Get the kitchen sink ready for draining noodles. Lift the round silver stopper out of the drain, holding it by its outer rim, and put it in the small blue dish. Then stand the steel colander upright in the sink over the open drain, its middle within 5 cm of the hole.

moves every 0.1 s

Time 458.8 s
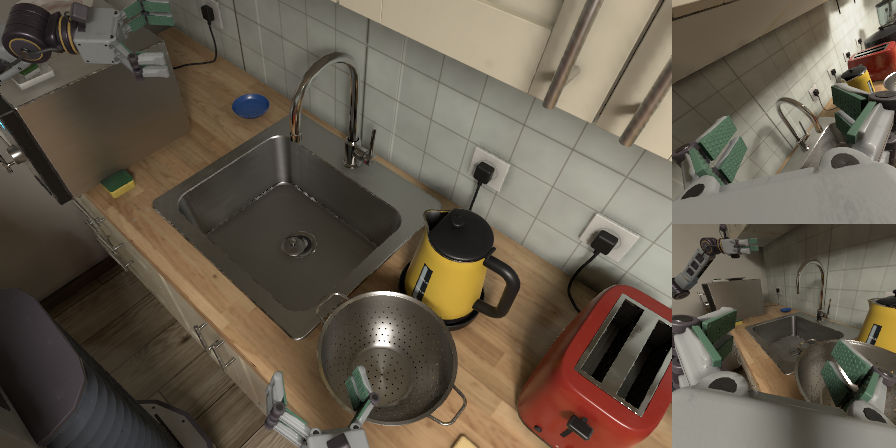C552 R492667311476508597592535520112e427722233 L426615444599508508506523403112e280657435

R499499499 L499499499
L495501493501500499500
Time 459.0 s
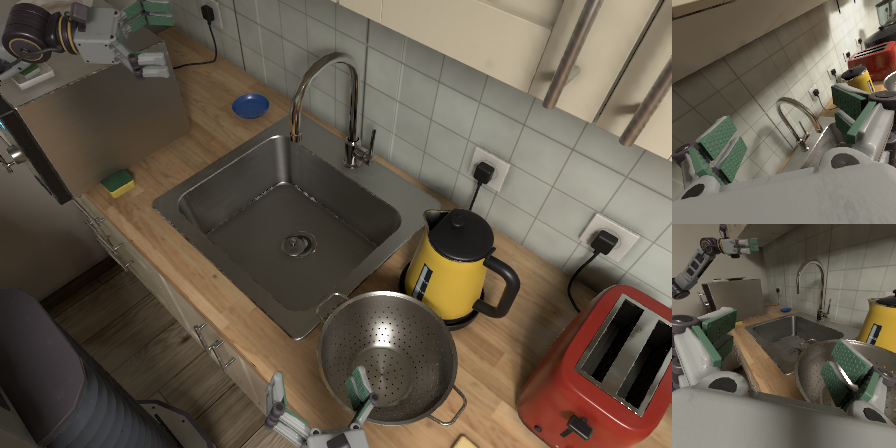C552 R492667311476508597592535520112e427722233 L426615444599508508506523403112e280657435

L488505482503499497500
L482511473503498496500
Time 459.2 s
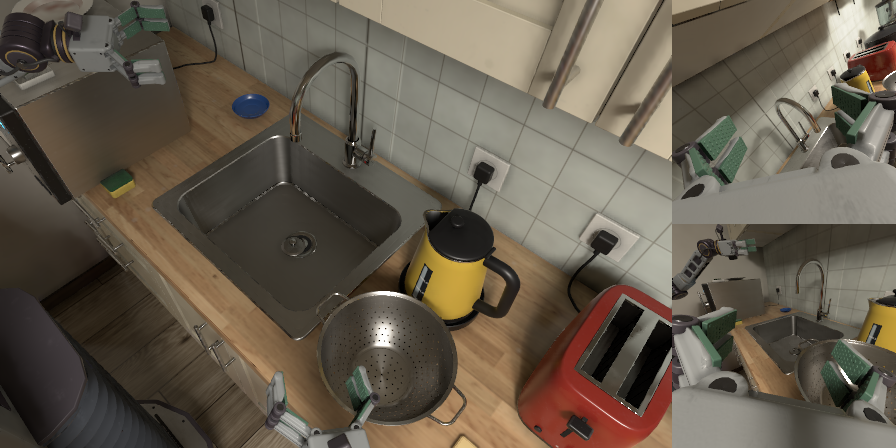C552 R493667311476508597592535520112e427722233 L424617440599506510508526404112e277657434

L480518465502498496500
L483525464501498496500
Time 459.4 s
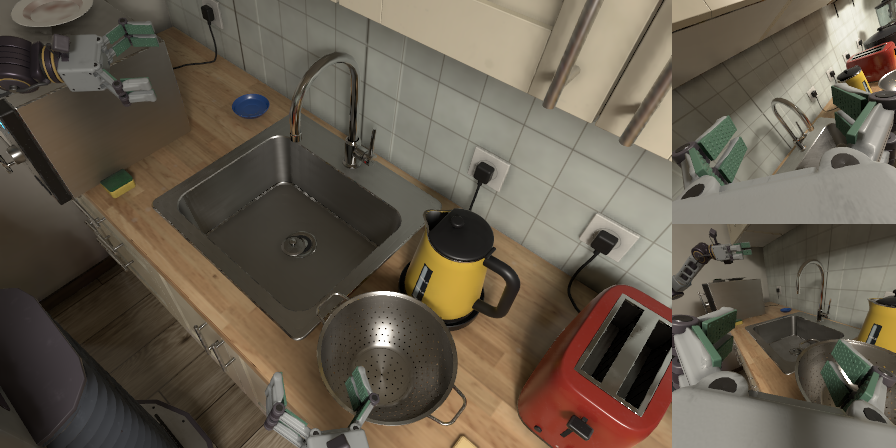C552 R492667310476508597592535520112e427722233 L419622432599503511510526404112e270657432

R499498500 L489532467498498497500
L494537471495497499476
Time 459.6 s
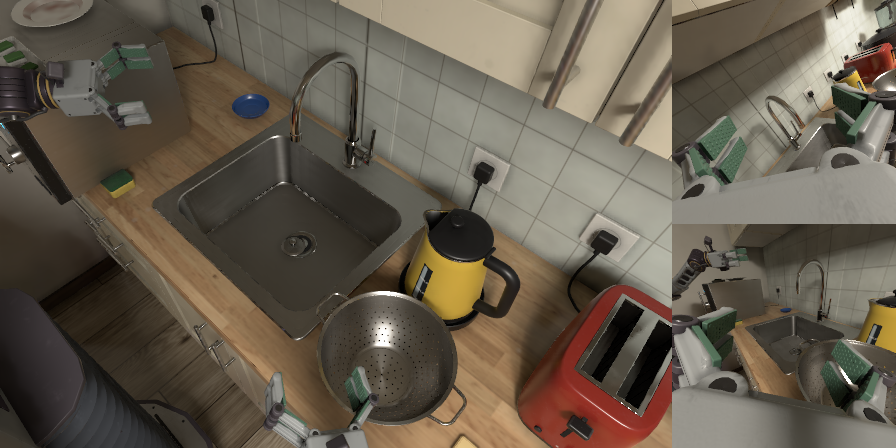C552 R492667310476508597592535520112e427722233 L417629426599501513512524404112e266660429

L500543476492496501500
L505548480489496502500e508531496
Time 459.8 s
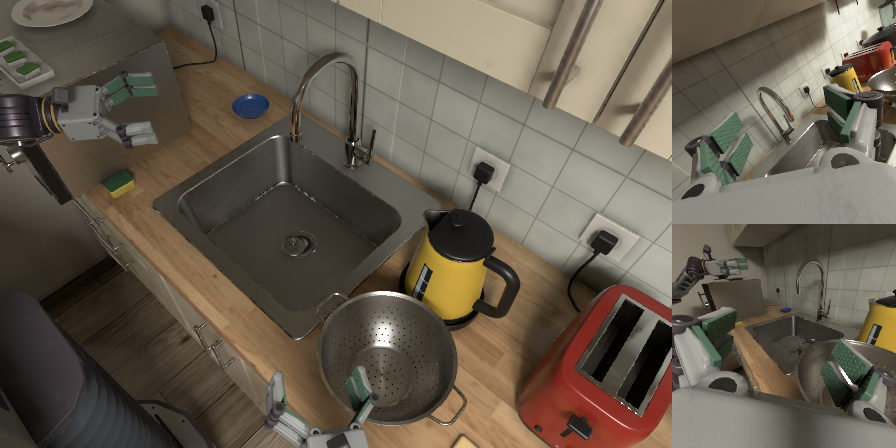C552 R492667311476508597592535520112e428722233 L418639421599503516515518403091e266665428

L510551485487496504500
L513553488485496505500
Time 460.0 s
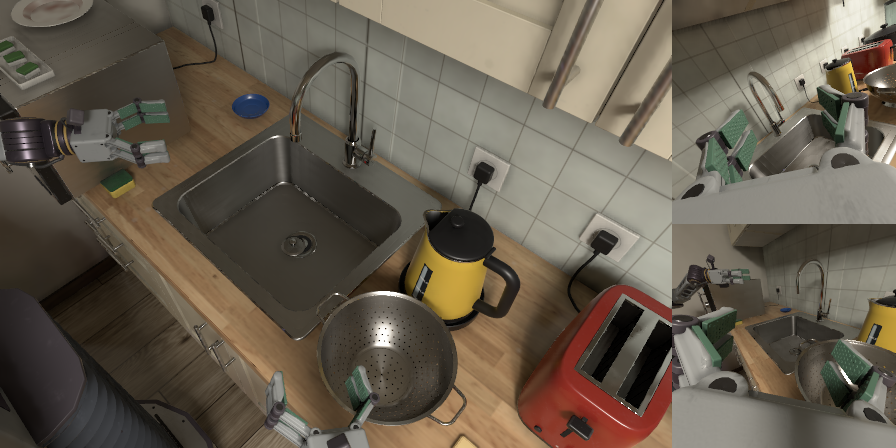C552 R492667311476508597592535520112e428722233 L420650418598508518518509402088e268672427

L516553492484497505500
L518553495483497506500e522534493
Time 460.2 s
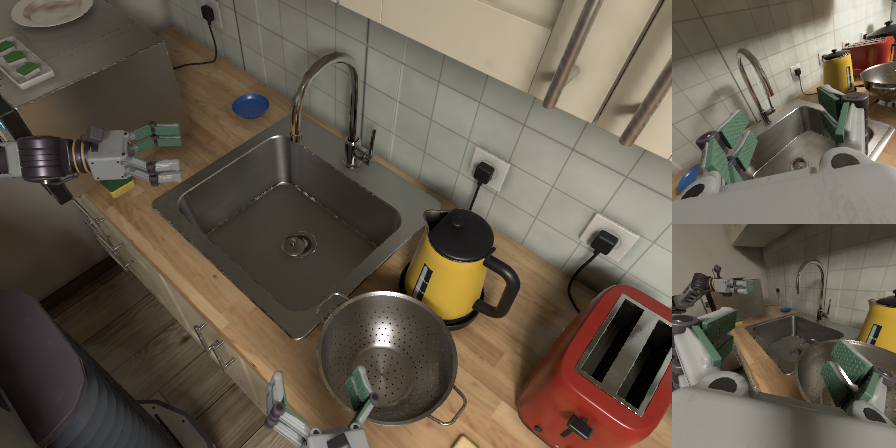C552 R492667311476508597592535520112e428722233 L424661417597513519520497402088e273681426

L519552496483496506500e524531492
L519552496483496506500e522529491
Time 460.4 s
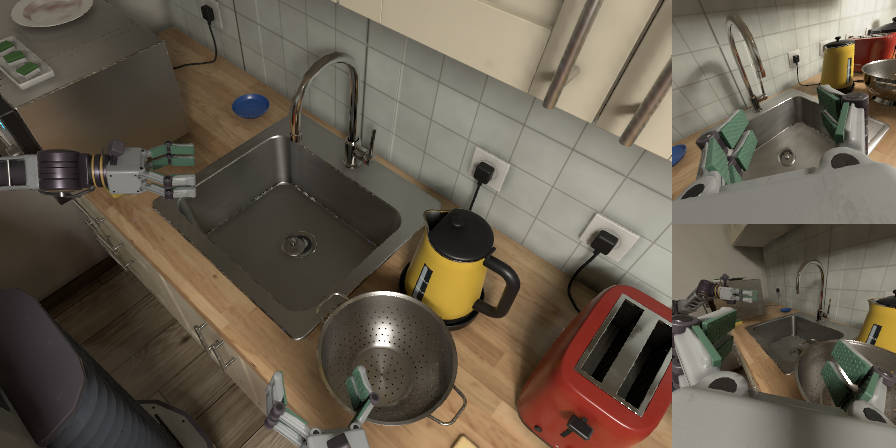C552 R492667311476508597592535520112e428722233 L429673416596521520523486404088e277687424

L518552497483497506500
L518552497483496506500
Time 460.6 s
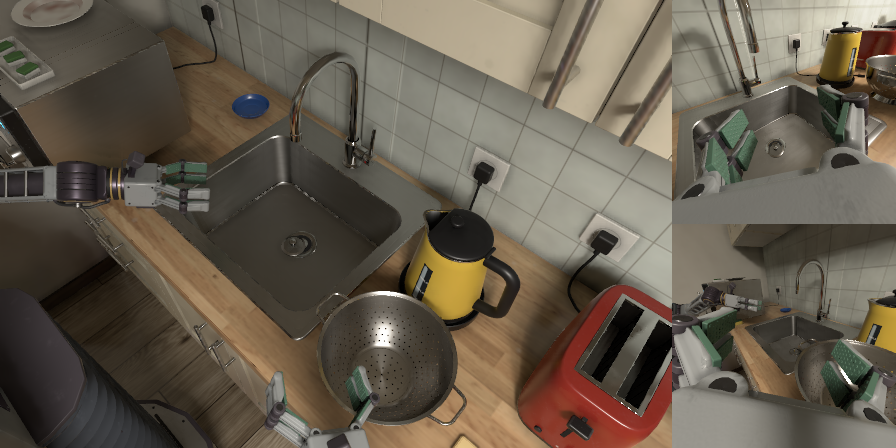C552 R492667311476508597592535520112e427722233 L433684416594527519526475407088e282693422

L519551497483495507500
L521551498484495509500e528521490
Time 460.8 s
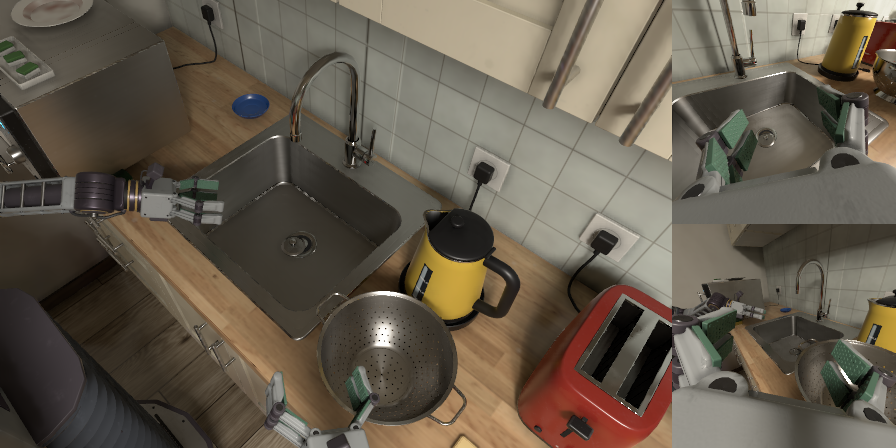C552 R492667311476508597592535520112e427722233 L436692415593533519530468410088e286699418

L522550500485493511500e533517492
L523549501486492513500e538517492
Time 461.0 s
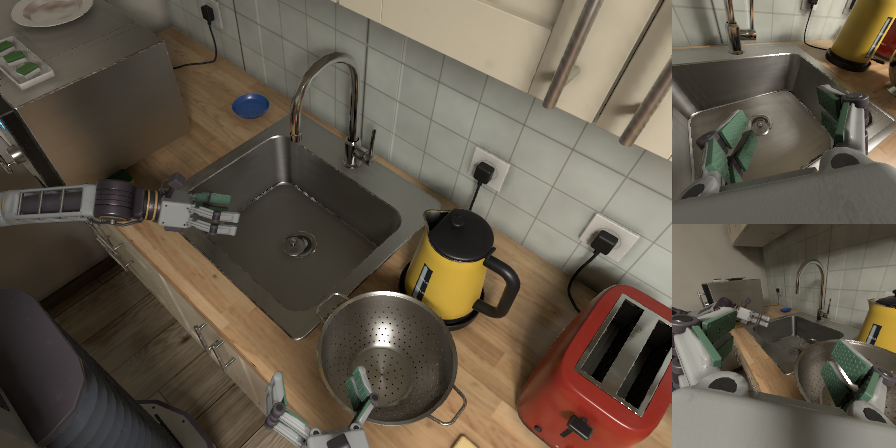C552 R492667311476508597592535520112e427722233 L443706415588544519539459417088e293703416

L524546502489490517500e547514492
L525542505492488520500e555509493
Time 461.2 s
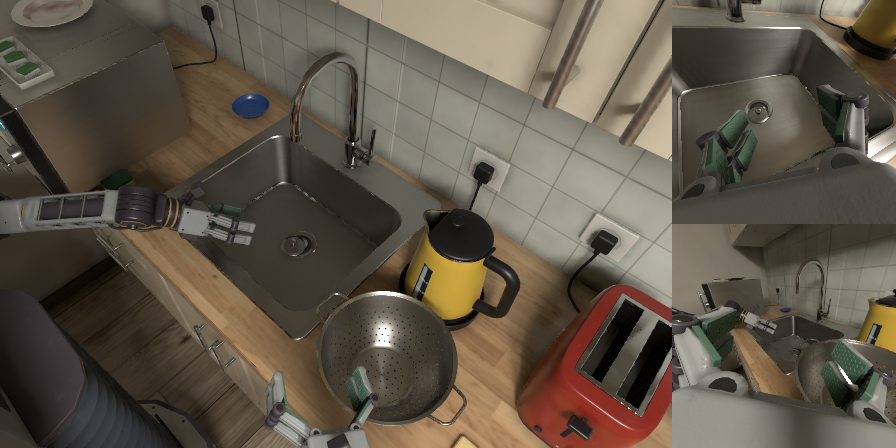C552 R492667311476508597592535520112e428722233 L448716416579557521550459424088e302706415

L524532507496487522500
L521525508498487524500
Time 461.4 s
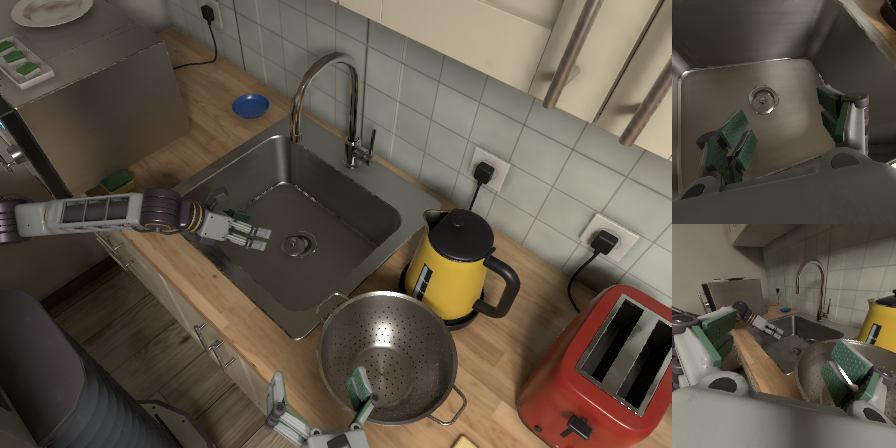C552 R493667311476508597592535520112e428722233 L454723417567570527563467430088e314707413

L519518508500488525500
L518517509502488524500
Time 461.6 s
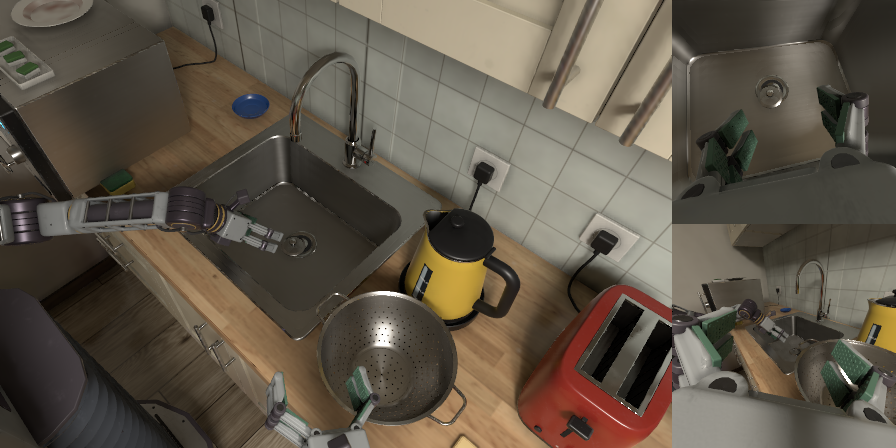C552 R493667311476508597592535520112e428722233 L458728419550580532574479436088e328705412

L517519512502491520500e554475497
L516522515500493516500e545469502
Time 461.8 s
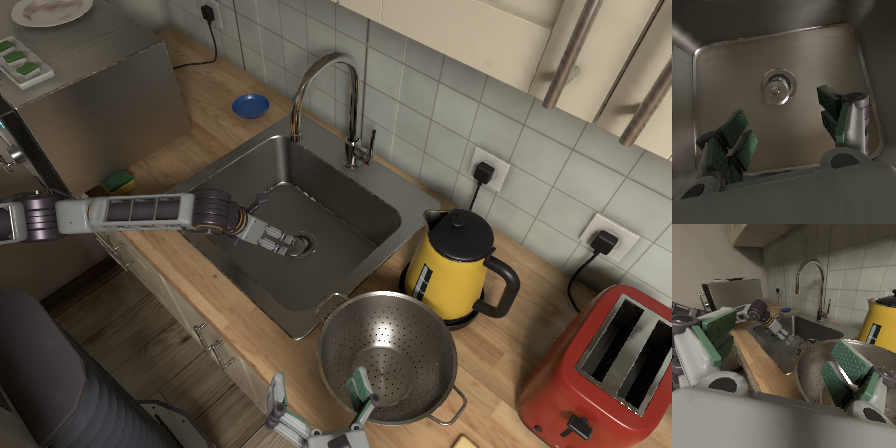C552 R493667310476507597592535520112e427722233 L462733422536586536580491440088e339700411

L515524518499494513500e539468502
L515528520498496509500e533471500
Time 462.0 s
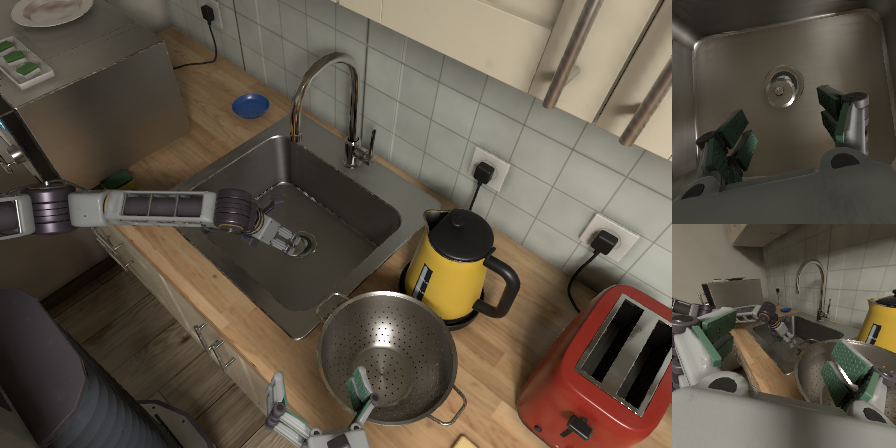C552 R493667311476508597592535520112e427722233 L466738425527589536583498444088e348694411

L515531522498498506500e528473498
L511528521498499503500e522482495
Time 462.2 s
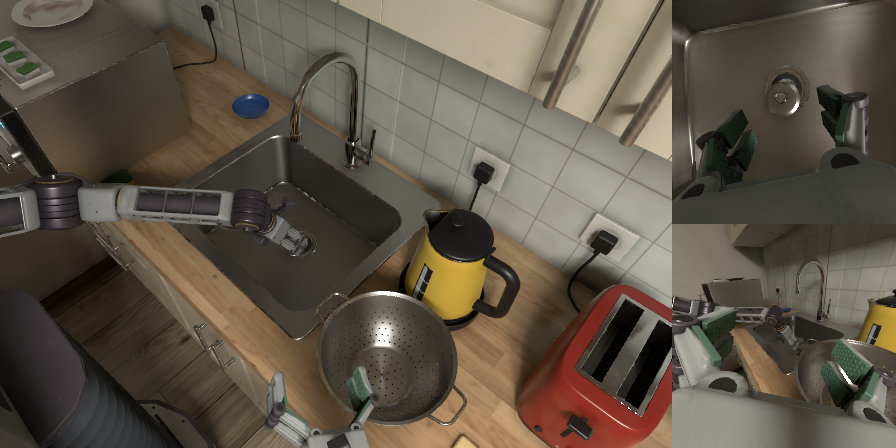C552 R493667311476508597592535520112e427722233 L469746430522591536584501445088e354688411

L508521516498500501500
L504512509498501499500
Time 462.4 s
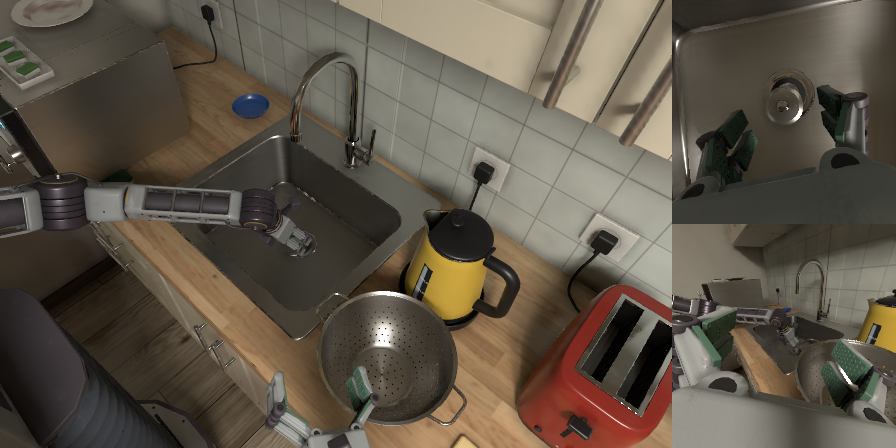C552 R493667311476508597592535520112e427722233 L471750433521592534584501445088e357686409

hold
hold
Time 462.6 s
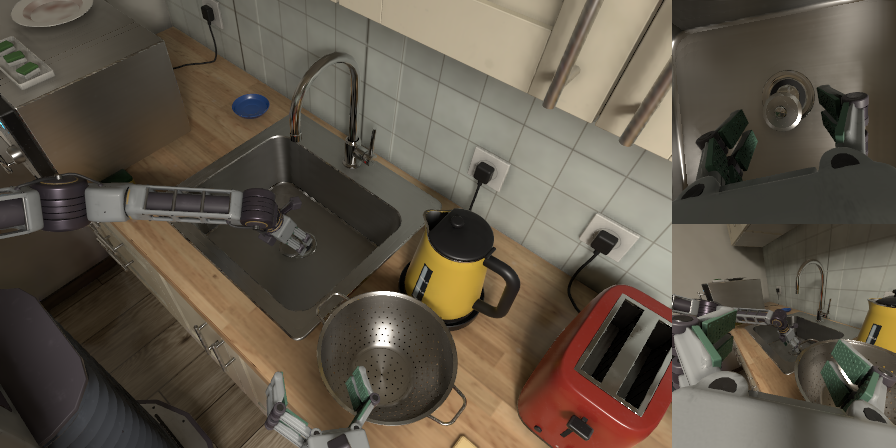C552 R493667311476508597592535520112e427722233 L471750433522592534583500445088e358686409

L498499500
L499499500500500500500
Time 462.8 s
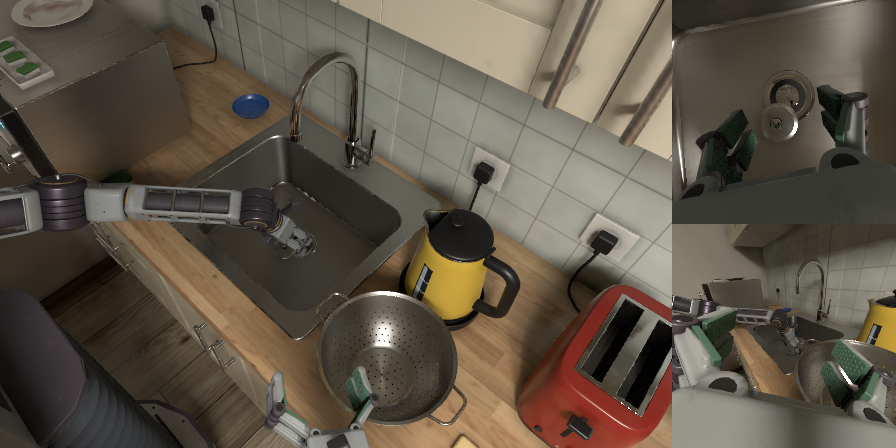C552 R492667311476508597592535520112e427722233 L471750433522591534583500445088e357686409

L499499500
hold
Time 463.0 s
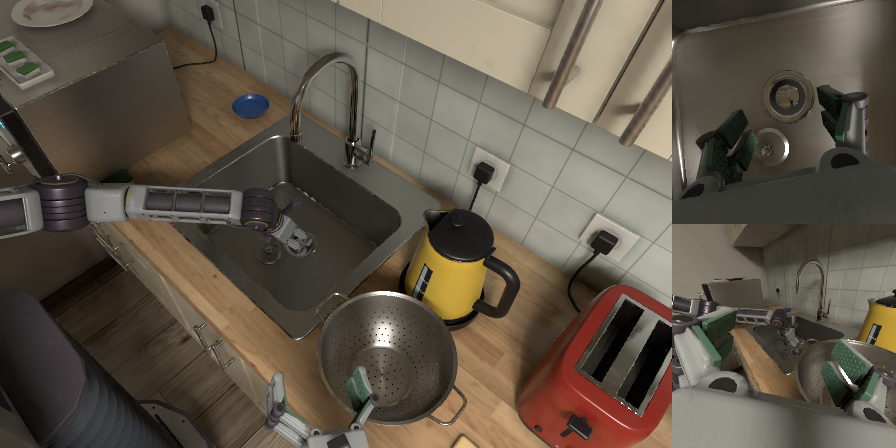C552 R493667311476508597592535520112e427722233 L471750433522592534583500445088e358686409

hold
hold
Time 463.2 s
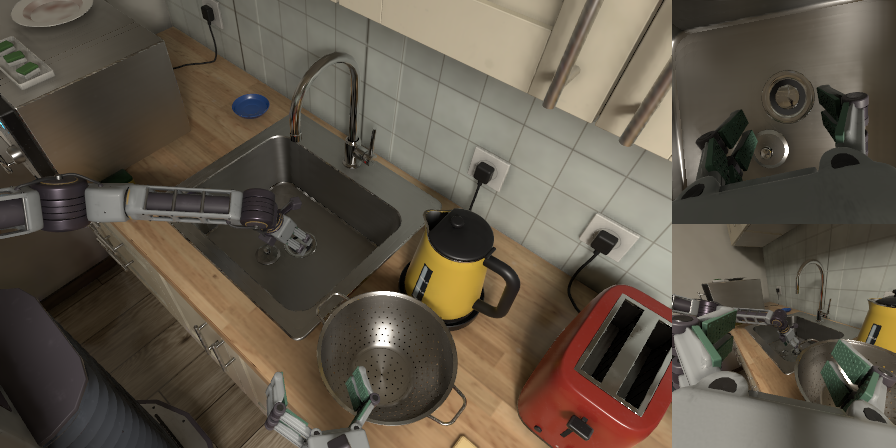C552 R493667311476508597592535520112e427722233 L471750433522591534583500445088e358686409

L490498498500503500500
L481499497500506500500
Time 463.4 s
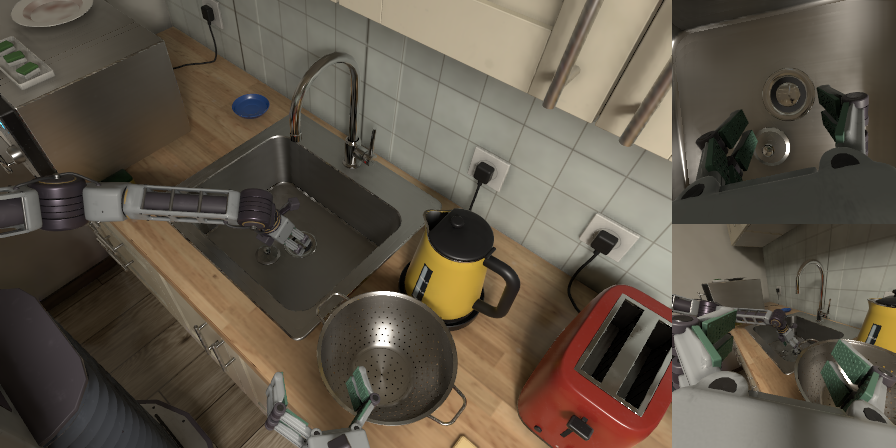C552 R493667311476507597592535520112e427722233 L469750433523591533582500443088e356687410

L478508499500507500500
L481516501500507500500
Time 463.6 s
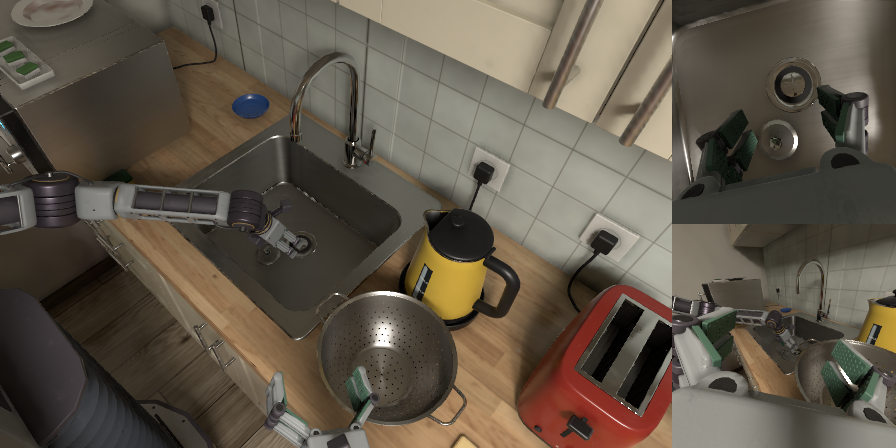C552 R492667311476508597592535520112e427722233 L465753433525591532579500438088e351688413

L490520504
L499519506
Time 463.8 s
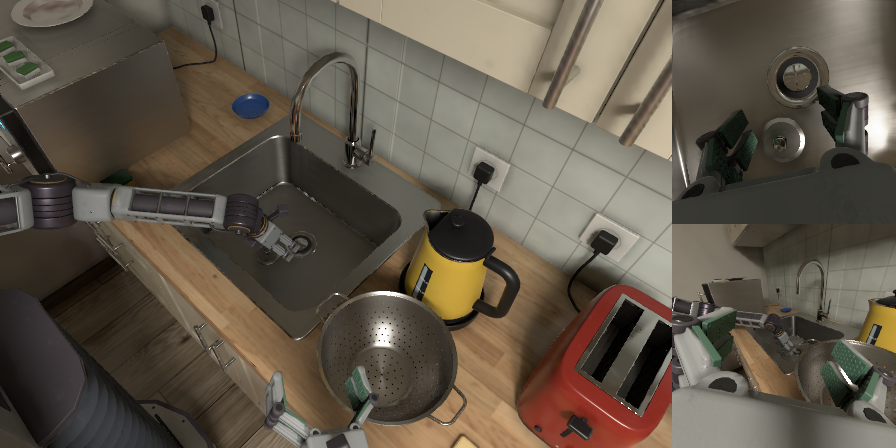C552 R492667311476508597592535520112e427722233 L463757434525591532577501437088e348690414

L504515505
L503511504
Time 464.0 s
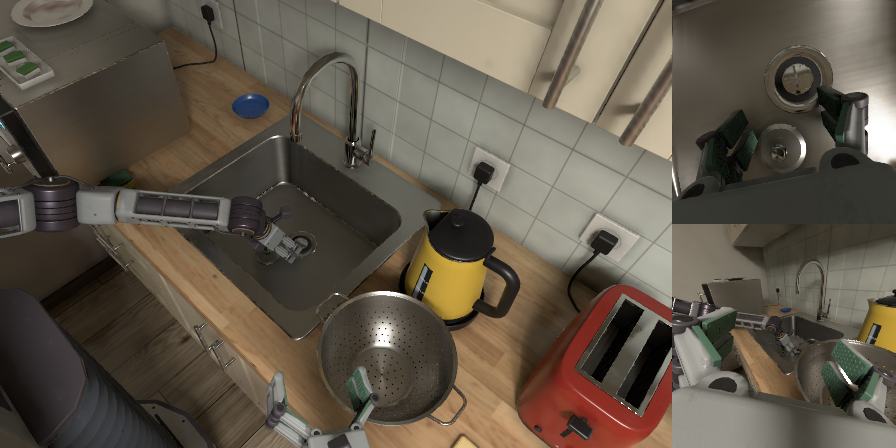C552 R493667311476507597592535520112e427722233 L464760435525592532577501437089e350691412

L500506502500501499500
L500504501500501499463
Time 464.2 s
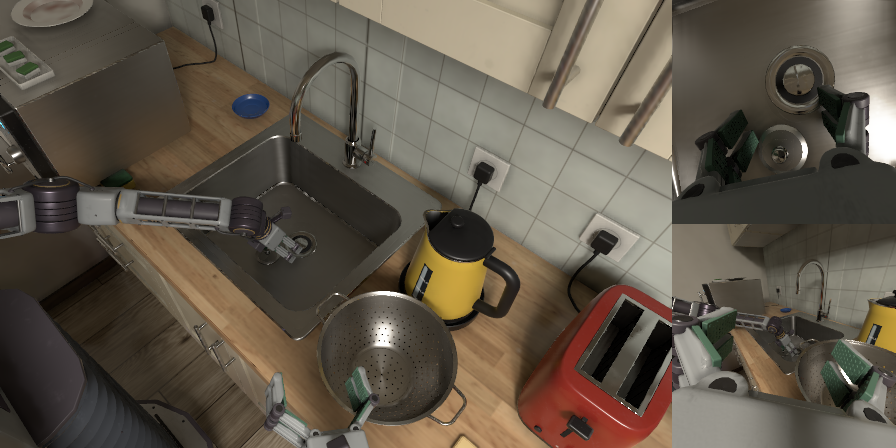C552 R492667310476507597592535520112e427722233 L464761435525591532577501436089e351691411

hold
hold
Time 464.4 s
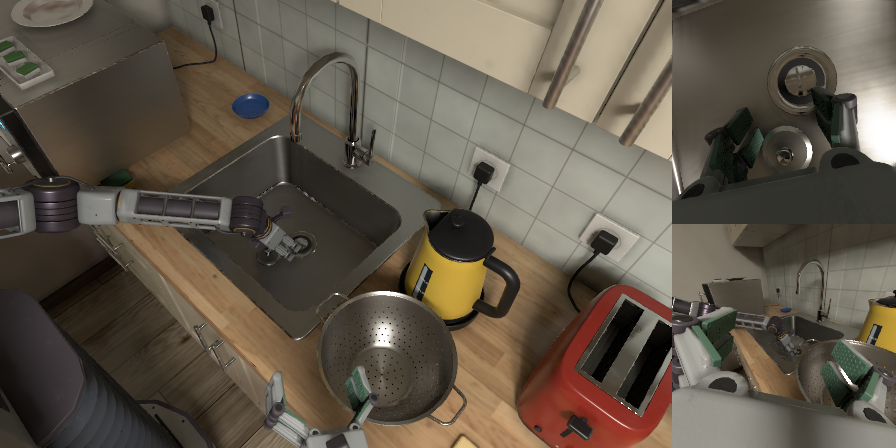C552 R492667311476508597592535520112e427722233 L465760435525591532577501436067e351690411

L500504497
hold
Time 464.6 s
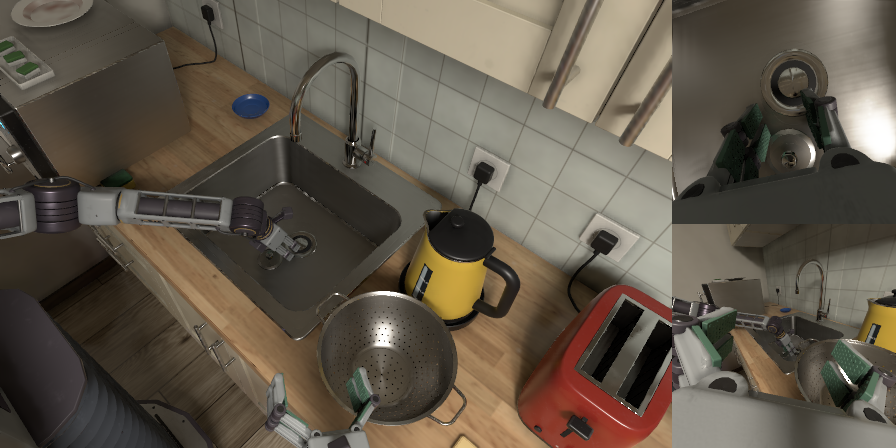C552 R493667310476507597592535520112e427722233 L466760434526591531577500436053e351690411

hold
L495506503
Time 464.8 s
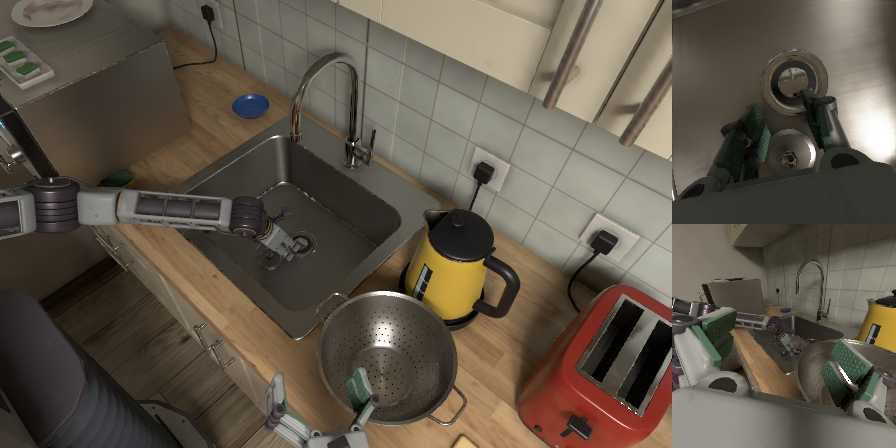C552 R493667310476507597592535520112e427722233 L466760434527591531577499436053e351691411

hold
R499499500 L495506503
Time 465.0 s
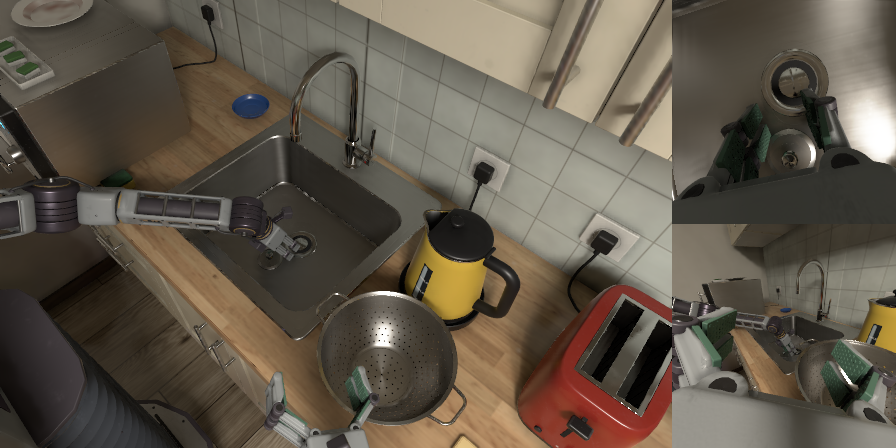C552 R492667311476508597592535520112e427722233 L466760434527591531577499436053e351691411

hold
hold
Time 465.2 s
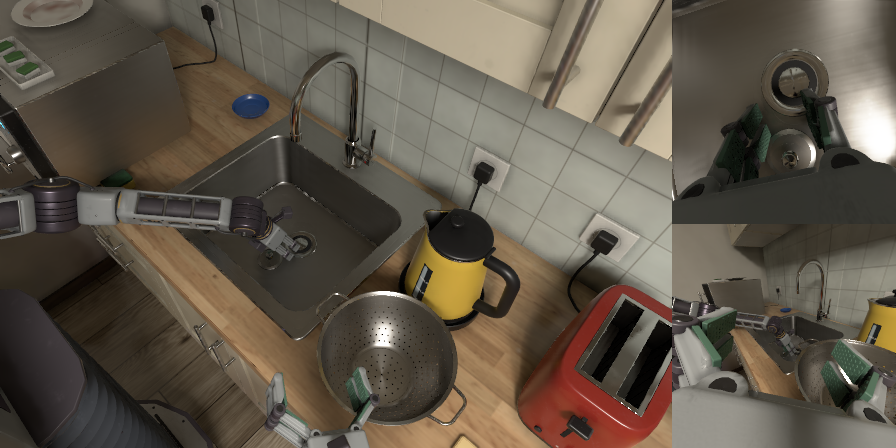C552 R493667310476507597592535520112e427722233 L466760435527591531577499436053e351691411

L495499503501500501535
L494492503
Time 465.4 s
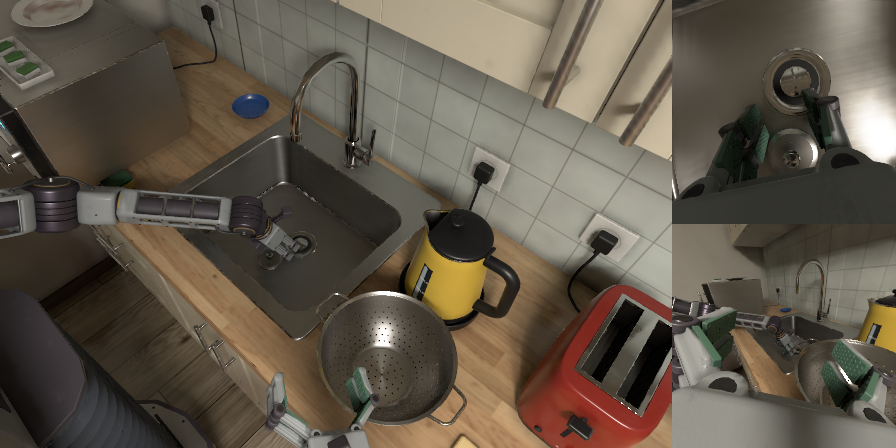C552 R493667310476507597592535520112e427722233 L465760435526592531577500436063e350691412

R498498501 L494486498500500501500
L493484492499501501500
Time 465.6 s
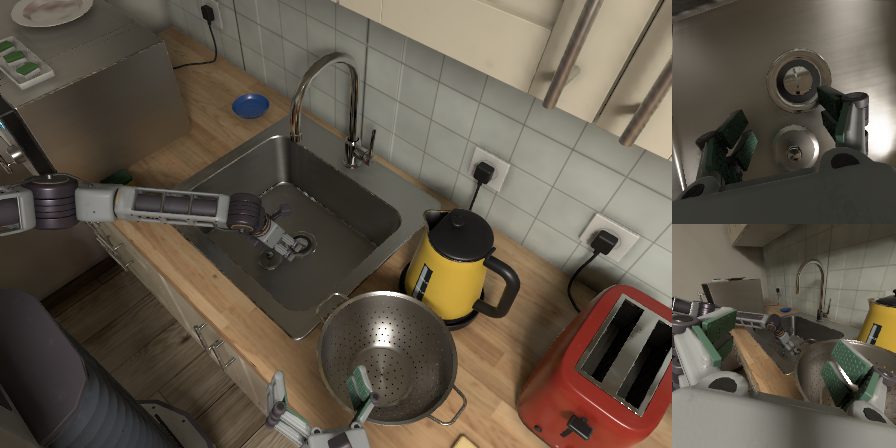C552 R493667311476508597592535520112e427722233 L464757434525592530577500436088e349690413

L489490487498502502500
L486496486497502502500
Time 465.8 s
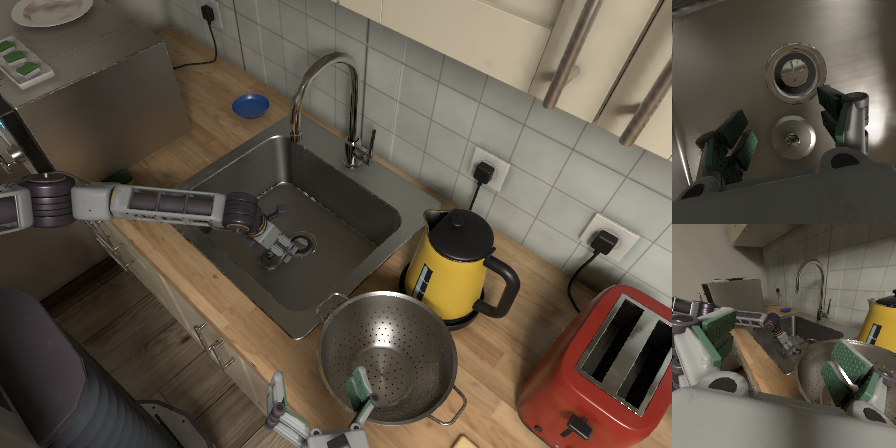C552 R492667310476507597592535520112e427722233 L462756432524593529576500434088e347690414

L487500485496502502500
L488500488497502503500
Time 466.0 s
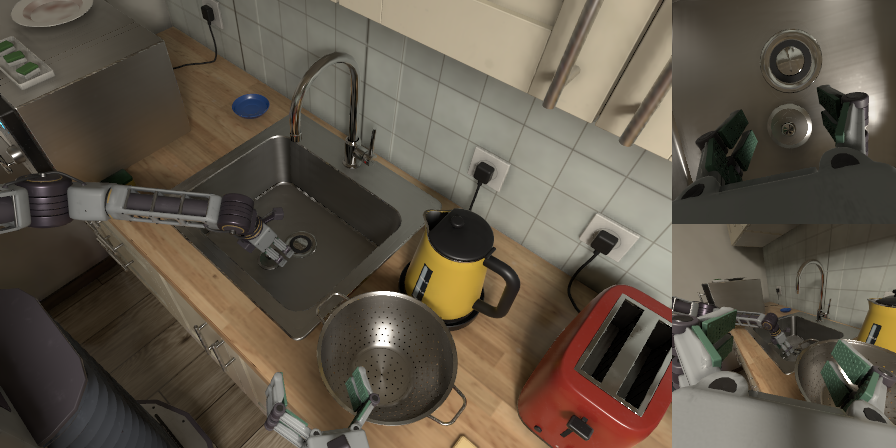C552 R492667311476507597592535520112e427722233 L459756429524594526575500433088e345691415

L493500493
hold
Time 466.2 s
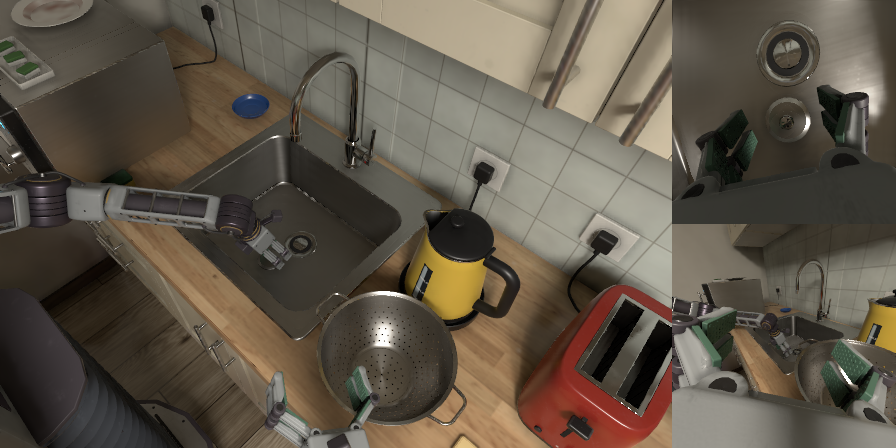C552 R493667311476508597592535520112e427722233 L458756428522594525574500433088e344691415

hold
hold
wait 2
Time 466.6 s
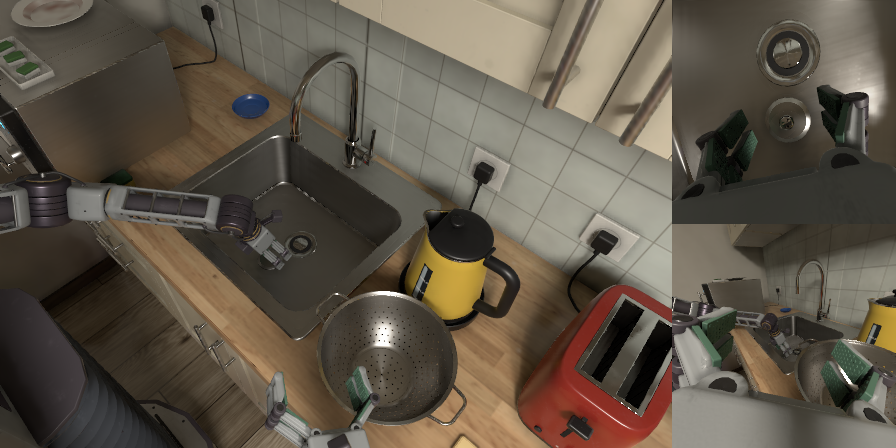C552 R493667311476508597592535520112e427722233 L458756428522594525574501433088e344691415

L498497499
L497496499
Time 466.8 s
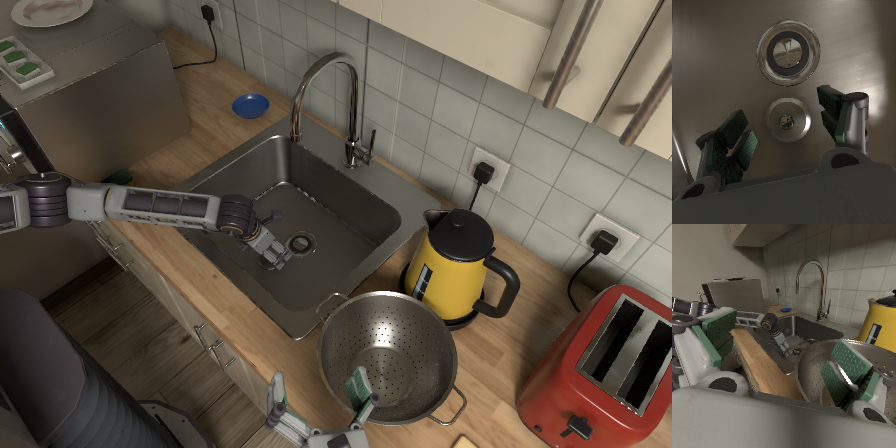C552 R493667311476508597592535520112e427722233 L458756428522594525574501433088e344691415

hold
hold
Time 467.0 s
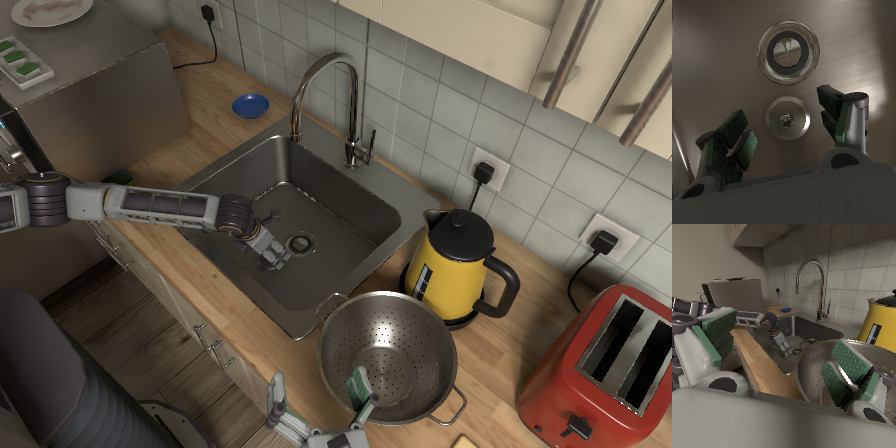C552 R493667311476508597592535520112e427722233 L458755427522594525574500433088e344691416

hold
L500505501
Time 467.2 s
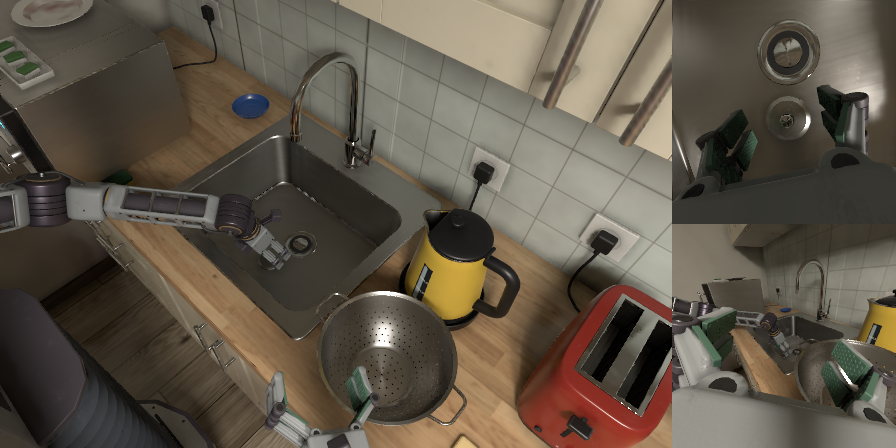C552 R493667311476508597592535520112e427722233 L458756427522594525574500433088e344691416

L501511502
L501513502499500499500
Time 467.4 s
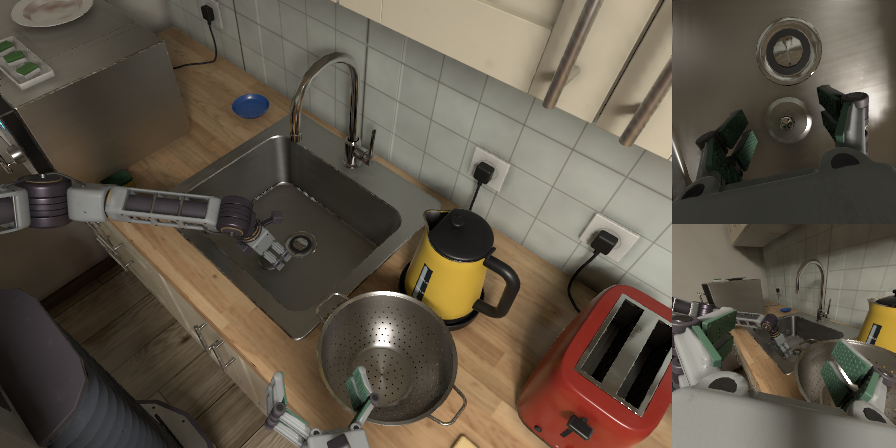C552 R493667311476508597592535520112e427722233 L458758428522594525574501433088e345692415

L501511502
L500506501
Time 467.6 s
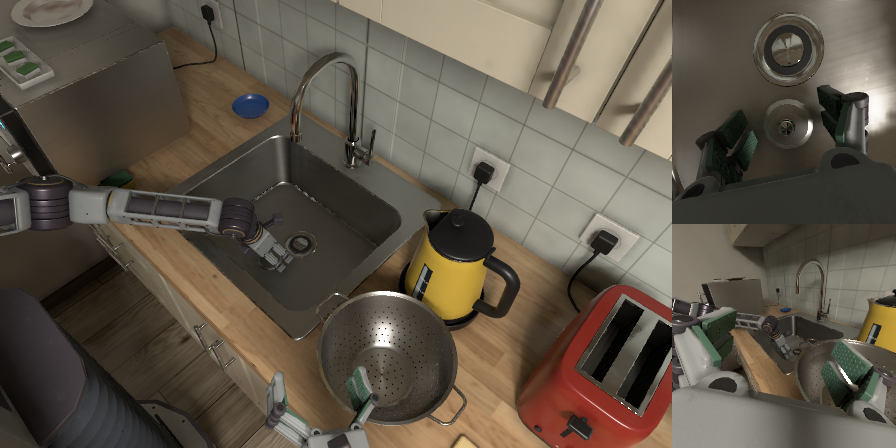C552 R493667311476508597592535520112e427722233 L459761428523594524574499433088e345692414

L499501500
hold
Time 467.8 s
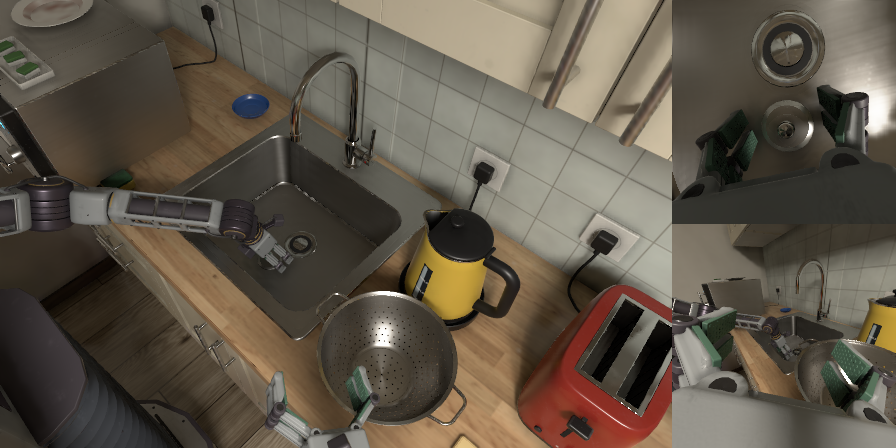C552 R493667311476508597592535520112e427722233 L459762428523594524574499433088e345692414

L498498500500500500465
hold
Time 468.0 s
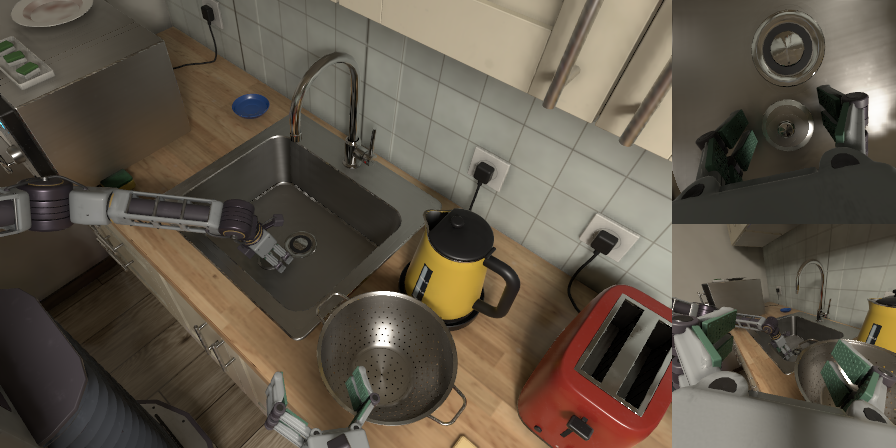C552 R493667311476508597592535520112e427722233 L459762428523594524574499433085e345692414

hold
hold
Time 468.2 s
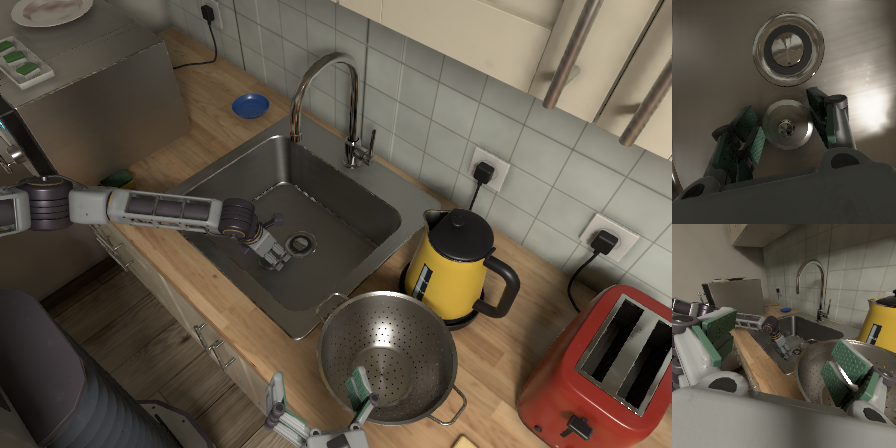C552 R492667311476507597592535520112e427722233 L458761428523594524574500433066e345692414

hold
hold
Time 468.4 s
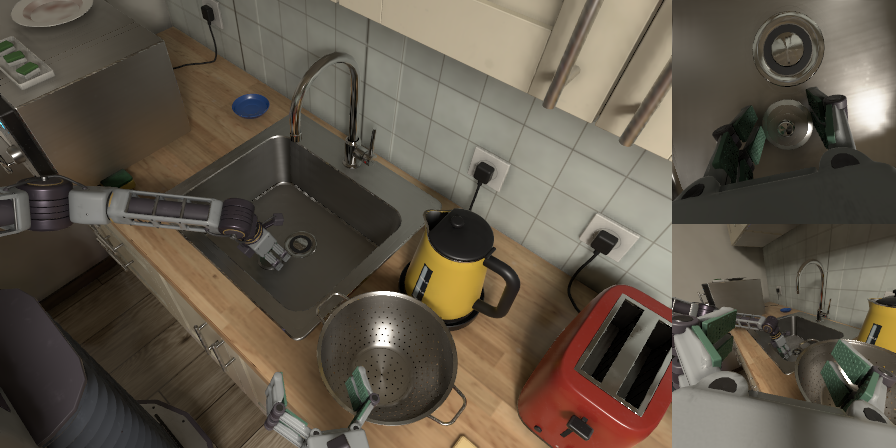C552 R492667311476507597592535520112e427722233 L459761428523594524574499433066e345692414

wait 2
L500489502
L500475506501499499500
